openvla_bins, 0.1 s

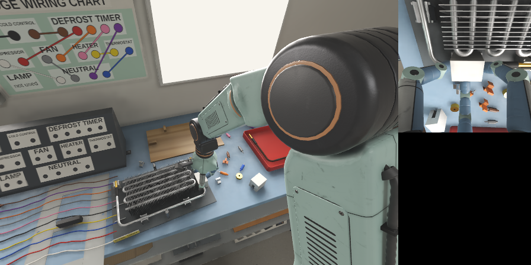R 17 171 669, -1 73 69, 13 -68 72, 37, tips 0 -30 146, 27 23 146, -12 8 142. Base. Camera 633, 0 -72 -69

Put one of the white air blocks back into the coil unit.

128 129 128 128 128 128 42 128 118 132 140 137 134 122 132 133 128 128 128
